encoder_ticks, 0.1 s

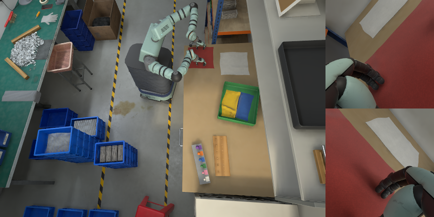R joints 117 53 -88 116 85 -83 108, 555 -34 15, 0 0 -100, 98 21 0, 47, tips 12 10 104, 18 69 105, 3 69 105. L joints 109 68 -81 132 93 -106 136, 516 145 16, 0 0 -100, -98 -21 0, 46, tips 12 -10 104, 18 -69 105, 3 -69 105. Torso joints 94. Base. Camera 702 -1095 1592, -22 32 -92, 95 28 -13
3380,2656,1046,3365,3021,1109,3282,47,12,10,104,18,69,105,3,69,105,3288,2827,1126,3549,3110,842,3600,46,12,-10,104,18,-69,105,3,-69,105,94,0,0,2048

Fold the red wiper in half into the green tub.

3376,2655,1045,3365,3016,1110,3283,47,13,10,104,18,69,105,3,69,105,3284,2825,1125,3549,3104,844,3601,46,13,-10,104,18,-69,105,3,-69,105,94,0,0,2048
